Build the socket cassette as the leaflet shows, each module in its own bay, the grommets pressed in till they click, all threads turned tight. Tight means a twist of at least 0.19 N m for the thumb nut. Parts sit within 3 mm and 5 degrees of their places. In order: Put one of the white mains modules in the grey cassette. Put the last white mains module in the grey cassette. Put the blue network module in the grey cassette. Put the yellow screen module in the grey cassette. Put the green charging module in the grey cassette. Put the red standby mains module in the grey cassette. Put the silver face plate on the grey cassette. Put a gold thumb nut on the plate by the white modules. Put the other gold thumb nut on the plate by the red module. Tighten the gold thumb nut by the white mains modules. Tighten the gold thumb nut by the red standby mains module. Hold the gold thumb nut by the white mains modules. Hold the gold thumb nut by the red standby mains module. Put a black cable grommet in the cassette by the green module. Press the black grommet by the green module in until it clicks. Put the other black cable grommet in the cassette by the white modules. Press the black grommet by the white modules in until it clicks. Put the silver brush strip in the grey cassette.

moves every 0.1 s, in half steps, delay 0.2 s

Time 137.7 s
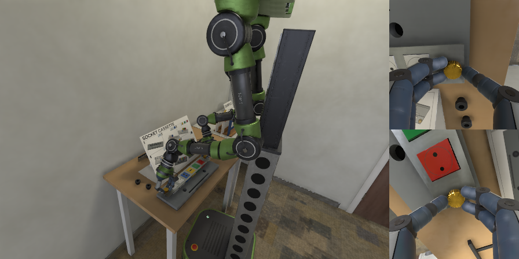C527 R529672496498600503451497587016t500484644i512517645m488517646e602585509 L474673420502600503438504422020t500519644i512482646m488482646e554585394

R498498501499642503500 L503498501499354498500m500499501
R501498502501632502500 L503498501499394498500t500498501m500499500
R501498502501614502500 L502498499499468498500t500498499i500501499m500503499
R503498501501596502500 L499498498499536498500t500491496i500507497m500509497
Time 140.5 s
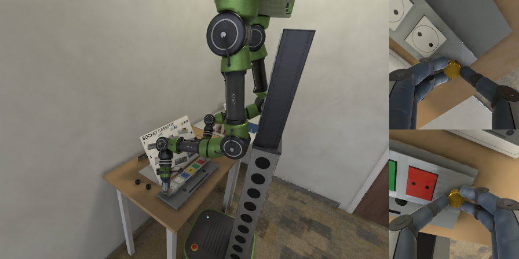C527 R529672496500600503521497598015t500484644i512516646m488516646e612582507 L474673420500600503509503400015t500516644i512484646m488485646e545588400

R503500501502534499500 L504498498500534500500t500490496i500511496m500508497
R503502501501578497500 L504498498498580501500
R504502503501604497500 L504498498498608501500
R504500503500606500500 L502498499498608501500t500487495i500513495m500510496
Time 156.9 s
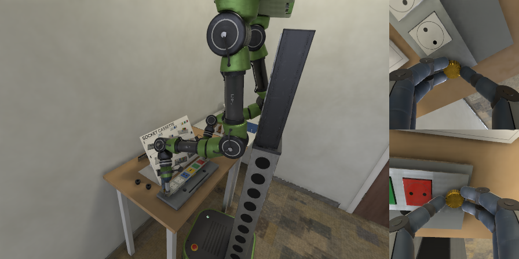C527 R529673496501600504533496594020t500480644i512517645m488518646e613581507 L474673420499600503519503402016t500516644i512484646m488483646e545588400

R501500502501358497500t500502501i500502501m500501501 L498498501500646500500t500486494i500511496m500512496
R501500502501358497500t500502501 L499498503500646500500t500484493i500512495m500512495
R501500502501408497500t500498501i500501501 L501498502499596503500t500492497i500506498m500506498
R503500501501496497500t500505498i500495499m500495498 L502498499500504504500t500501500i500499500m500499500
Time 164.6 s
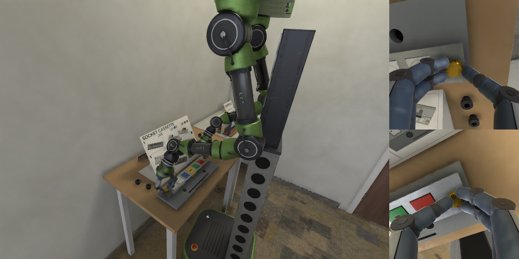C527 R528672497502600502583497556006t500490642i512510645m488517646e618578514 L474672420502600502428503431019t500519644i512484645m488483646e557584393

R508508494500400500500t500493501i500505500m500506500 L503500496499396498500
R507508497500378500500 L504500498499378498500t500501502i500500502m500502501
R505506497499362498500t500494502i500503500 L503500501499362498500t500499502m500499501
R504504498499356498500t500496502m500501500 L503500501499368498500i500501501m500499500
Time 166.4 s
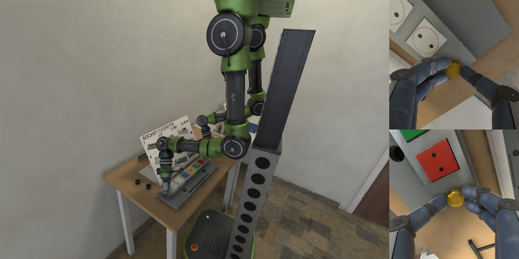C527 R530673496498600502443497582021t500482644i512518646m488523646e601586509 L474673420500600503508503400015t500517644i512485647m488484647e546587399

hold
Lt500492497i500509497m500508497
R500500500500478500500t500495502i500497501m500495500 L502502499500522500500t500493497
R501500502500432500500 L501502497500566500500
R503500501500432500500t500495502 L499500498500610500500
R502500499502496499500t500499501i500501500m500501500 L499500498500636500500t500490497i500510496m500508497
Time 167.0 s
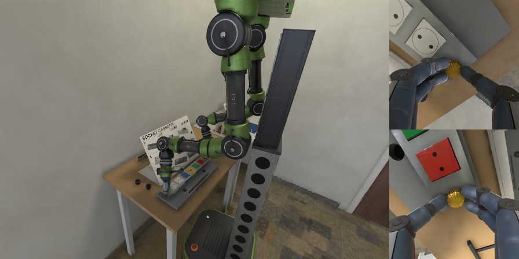C527 R530673496498600502438497579021t500481644i512518646m488521646e601586509 L474673420500600503502503400015t500517645i512485647m488484646e546587399

R501500497502574499500t500507498i500495498m500496498 L500500500500646500500t500489496i500512495m500510496
R501500497500622500500t500515495i500490496m500490497 L500500500501648502500t500488496
R501500497500638500500t500519492i500485494m500486495 L500500500499606503500t500493498i500507498m500505499
R499498498498642501500t500515494i500487495 L502500499499516503500t500499499i500500501m500500501
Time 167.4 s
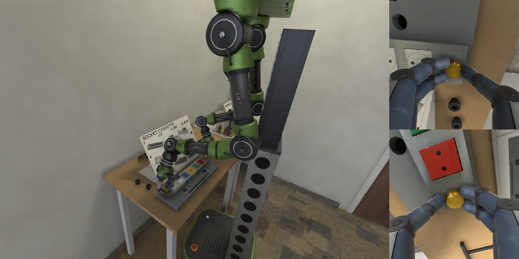C527 R529673496498600503440496580019t500481645i512516646m488517646e599586510 L474673420504600502433504426015t500517644i512486646m488485646e553585394

R500498500498630501500t500515494m500487496 L505500496499442503500t500502500i500499500m500497501
R504500500500466500500i500491497m500485495 L500500500500502500500t500503500i500498500m500495501
Ri500494498m500483494 Lt500503500i500497499m500495500
Rt500515494
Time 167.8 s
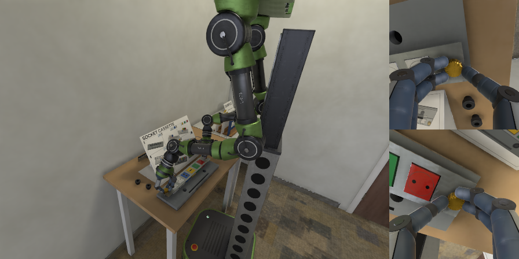C527 R528673496500600504508496600012t500484643i512509644m488518646e609583507 L474673420503600502424504435019t500520645i512483647m488484646e556584393

R507500501 Lt500501500
Lt500499500
R505500502499512498500 Lt500499500i500497500m500498500
R508500503497548499500 Lt500500501
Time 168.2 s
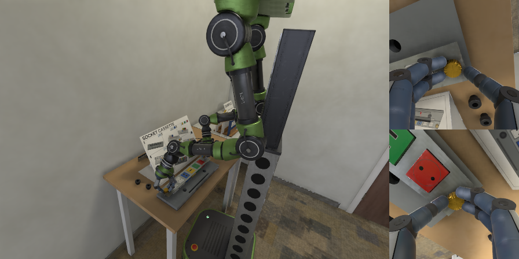C527 R528673496499600504473496596013t500484643i512511645m488517646e604585508 L473673420504600501414504450023t500521645i512481646m488481646e558583393

R510500502497582499500 Lt500501501
R510500502498604501500 Lm500499500
R512500501500610500500 Lt500501500
R504500500500474500500m500480492 Lt500501500
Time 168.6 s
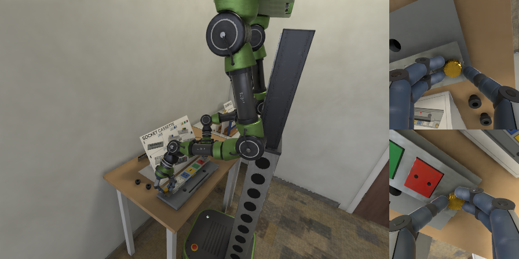C527 R528673496500600503510497599011t500484643i512508644m488518646e609583506 L473673420504600501414504450026t500522645i512478646m488479646e558583393

Ri500498499
hold
hold
hold
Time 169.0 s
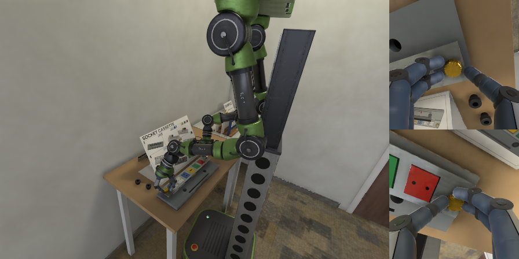C527 R528673496499600503500497600011t500484643i512508644m488517646e608583507 L474673420503600501414504450027t500522645i512478646m488479646e558583393

Rt500509497i500498500m500488496 Lt500501500m500499500
Rt500502500i500499500m500498500
Rt500499500i500501500m500501500
Rt500498500i500503500m500502500
Rt500497500i500504500m500503500
R503500501500500500500
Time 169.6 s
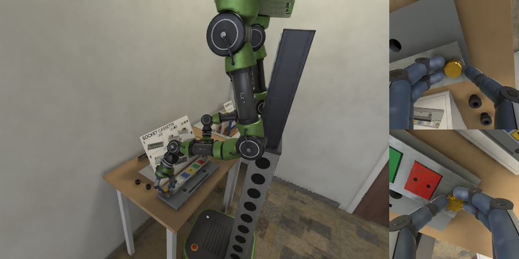C527 R528673496500600503499497600013t500483644i512508645m488519647e607583507 L473673421503600501414504450028t500523645i512478646m488478646e558583393

Ri500503500m500502500
hold
Ri500502500
Ri500501500
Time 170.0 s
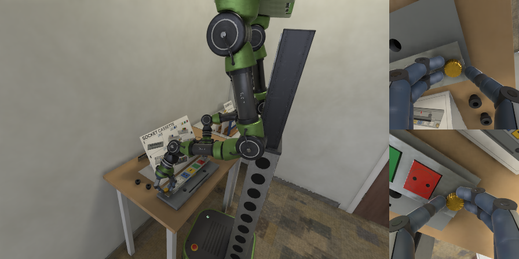C527 R528673496500600503499497600019t500480644i512512645m488521647e607583507 L473673421503600501414504450028t500523645i512478646m488478646e558583393

R502500499500494500500 L502500499500488500500
R506498499500480500500i500499500 L501504497501456502500
R508498498499472498500t500502501i500499502m500494500 L500504496499438503500t500493500i500506500m500506500
R506498499499476498500i500504502 L500504496499448503500t500498500i500501500m500501500
Lt500489497i500508498m500508498
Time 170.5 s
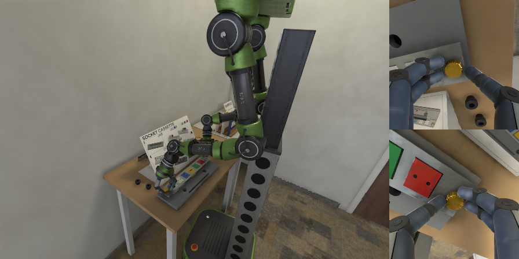C527 R529673496499600503493497600020t500480644i512513645m488522647e607583507 L474673420503600502421504439028t500523645i512478646m488478646e557583393

Rt500498500m500494499 Lt500495500i500505500m500505500
R502500499t500508497i500492497m500493497 Li500499500m500501500
Rt500516493i500485495m500487495 Lt500494498i500505498m500505498
Rt500515494i500487495 Lt500483491i500514494m500514494
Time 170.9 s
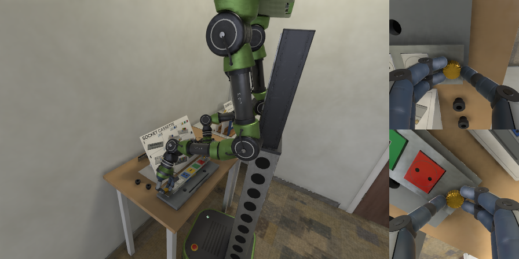C527 R529673496500600503485497599019t500480645i512517647m488516647e606584507 L474674420502600502433503426018t500517645i512482647m488482647e555584394

Rt500517493i500486495m500486494 Lt500473484i500523490m500522490
R500498500500506500500t500519491i500483493m500484493 L500498500500506500500t500473484m500522490
R500498500500522500500 L501498502500522500500i500522491m500523490
R500498500500536500500 L501498502500536500500t500475486
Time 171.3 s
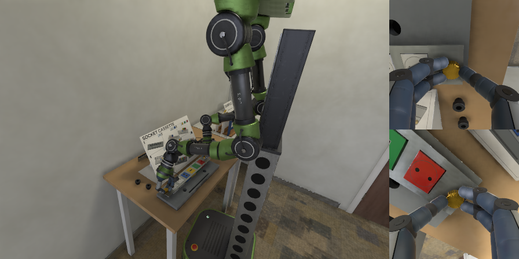C527 R529673496500600503485497599014t500483644i512514646m488515646e606584507 L474674420502600502433503426014t500514644i512484645m488483646e555584394

R500498500500546500500t500520491i500483493m500482493 L501498502500546500500
R500498500501544502500t500523489i500481491m500480491 L501498502500544500500
R500498500501530502500t500525487i500479490m500477489 L503498501500530500500
Rt500527486i500478490m500477489 L504498498i500523489m500520491
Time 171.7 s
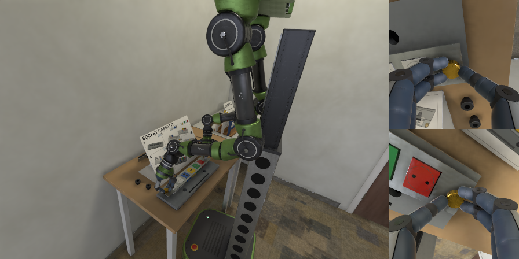C527 R529673496501600503505497600014t500483644i512514646m488515646e608583507 L473674420502600502420503441013t500514643i512483646m488485645e556584394

Rm500476489
hold
Rt500523489i500483493m500479491
Rt500518492i500487495m500483493
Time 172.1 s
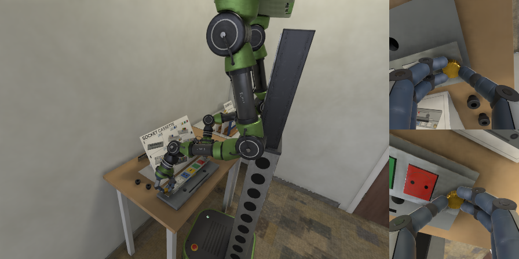C527 R529673496501600503514497599013t500483644i512512645m488515646e610582507 L473674420503600502415503448013t500514643i512483646m488485645e558583394

hold
Ri500486494
R504498498
hold
Rt500520491i500485493m500481492
Rt500523489i500483492m500479490
Rt500525487i500480490m500476489
Rt500526486i500479490m500475488 L504498498498504501500
L504498498498514501500
L504498498500526500500
L504498498500536500500
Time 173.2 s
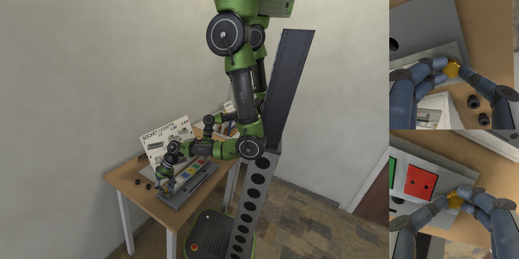C527 R529673496501600503514497599013t500484644i512512646m488516646e610582507 L473674420502600501414503450013t500514643i512483646m488485645e558583393

L504498498500540500500t500475487i500525489
L504498498500532500500
hold
L505498496
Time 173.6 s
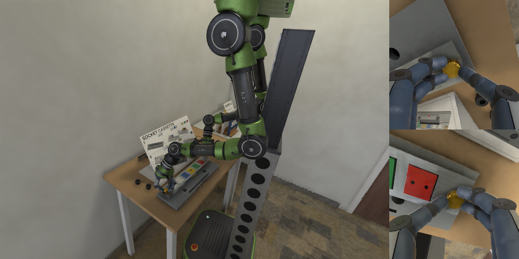C527 R529673496500600503514497599013t500484644i512512646m488516646e610582507 L473674421503600501406503467013t500514643i512482646m488486645e561582394

hold
hold
R504496498498536501500 L505498496498504501500
R502496499498570501500t500522490i500482492m500480491
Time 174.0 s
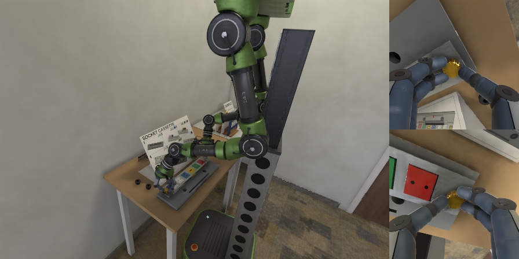C527 R529673496501600503514497599013t500484644i512512646m488516646e610582507 L473674421503600501405503470013t500514643i512482646m488486645e561582394

R502496499498596501500t500519492i500485493m500482492
R504496498500602500500t500517494i500488495m500483493
R506498499500598500500t500515494i500492496m500481492 Li500526488m500518492
R508498498500592500500t500512496i500496498m500482493
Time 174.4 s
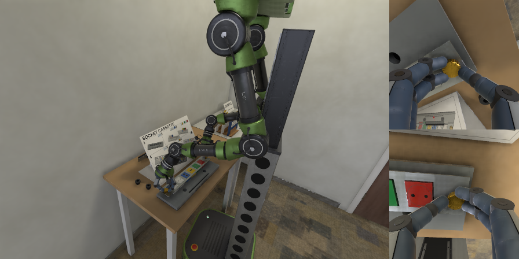C527 R528673497502600502556497583011t500485643i512508645m488518647e616580509 L473674421503600501405503470013t500514643i512482646m488486645e561582394

R507498497498556501500t500506498i500499500m500490497
R506500495498504501500t500500499i500502501m500499500
R507500492500454500500t500498500i500505502m500501500
R507502492500424500500t500497500i500507502m500502500
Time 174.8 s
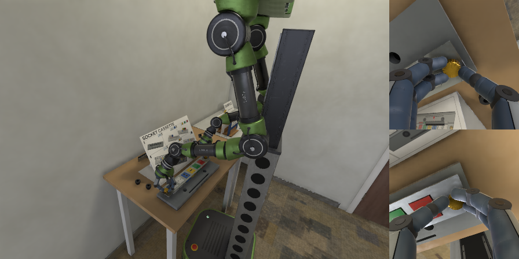C527 R529673497502600501583497556010t500485644i512504643m488519647e619578514 L473674421503600501405503470013t500514643i512482646m488486645e561582394

R507502492500398500500t500497500i500508502m500503499
R508502494497376499500m500502499
R508502494497362499500t500498500i500506502
R507500497497358499500i500505502
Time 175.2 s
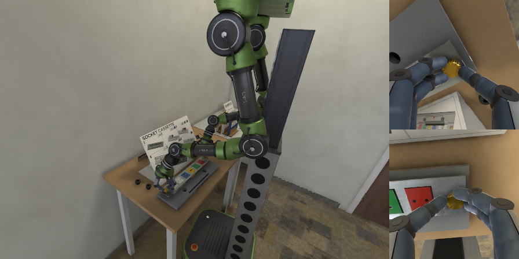C527 R529673496501600503541497591018t500481644i512509644m488522647e614580507 L473674421503600501405503470013t500514643i512482646m488486645e561582394

R505500497499356498500
R504500498499356498500t500496502i500505502m500495500
R502500499501358497500i500502501
R502500499501380497500
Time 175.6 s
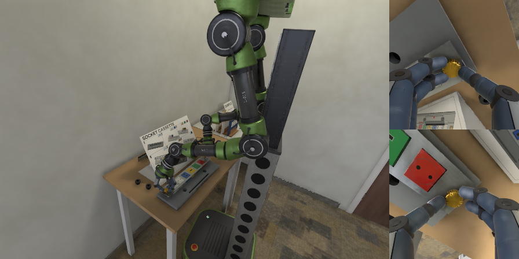C527 R530673496498600503469497595022t500479644i512515646m488522647e607584507 L473674421502600501405503470013t500514643i512482646m488486645e561582394

R502498499501460497500t500500501i500499500m500499500
R501498497499548498500t500509497i500493498m500495498
R501498497499612498500t500504500i500499500m500498500 Lt500476488i500527487
R501500497500636500500t500505500m500498500
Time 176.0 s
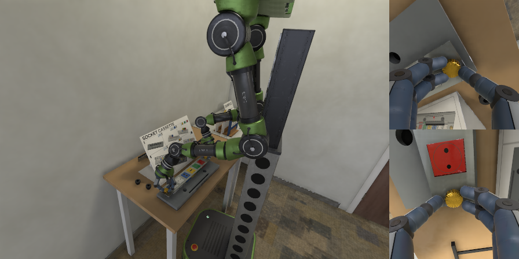C527 R530673496498600502425497566023t500476646i512516647m488518647e598586510 L473674421503600501405503470013t500514643i512482646m488486645e561582394

R499498498500642500500t500503499i500497499m500498499
R499498498500644500500t500511496i500491497m500492497
R499498498499644503500t500517492i500485494m500487495
R497498499499640503500i500487495
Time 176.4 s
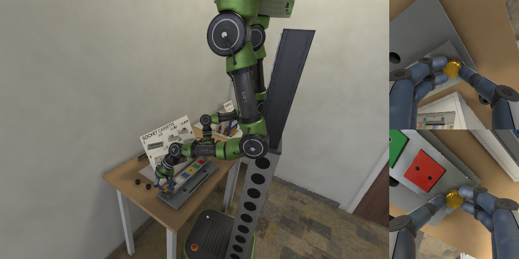C527 R530673496501600503492497600017t500481645i512515646m488516646e606584507 L473674421502600501405503470013t500514644i512482646m488486645e561582394

R500498500499622503500t500516493i500488495m500485494
R503498501501604502500t500515494i500490496m500484494
R505500497501590502500t500512496i500494498
R506500495501546502500t500505499i500499500m500492498
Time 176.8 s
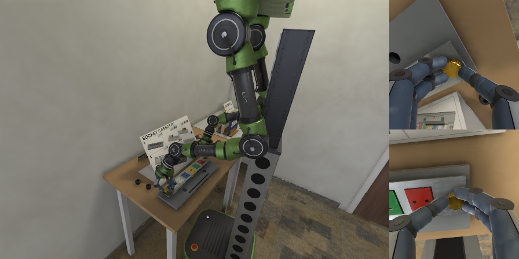C527 R529673497503600502564497577010t500485643i512507644m488518646e616580509 L473674421503600501405503470013t500514644i512482646m488486645e561582394

R506504495499492503500t500498501i500505502m500499500
R506504493498446501500t500495501i500507502m500501500
R507504492500418500500t500494501i500508502m500502500
R507504492500392500500
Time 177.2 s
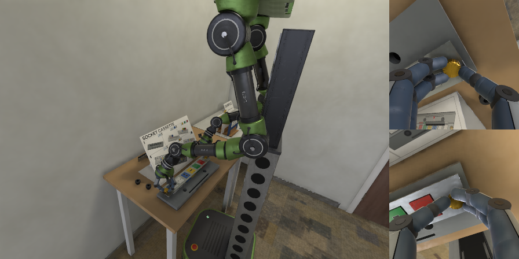C527 R529672497502600502579497562009t500486643i512504643m488519647e619578514 L473674421503600500405503470013t500514644i512482646m488486645e561582394

R508504494499372498500i500507502m500501499
R508502494497360499500t500499500i500506502
R507502497497358499500i500505502
R505500497499358498500i500504501
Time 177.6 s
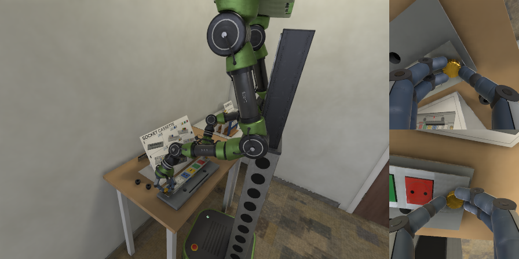C527 R529673496500600503527497596018t500481643i512510644m488521647e614581507 L473674421502600501405503470013t500514644i512482646m488486645e561582394

R504500500501358497500t500496502i500504502m500496500
R502500499501356497500
R502500499498392496500
R501498497498478496500t500501500i500499500m500499500
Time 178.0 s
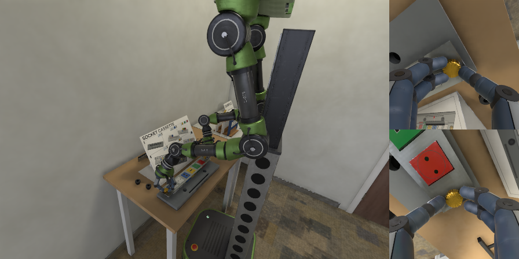C527 R530673496498600503447496585022t500478644i512517646m488520646e604585508 L473674421502600501405503470013t500514644i512482646m488486645e561582394

R499498498499566498500t500510497i500492497m500495498
R499500498502620499500t500505500i500498500m500498500
R501500497500638500500t500503501
R499498498500642500500t500503499i500498500m500498500
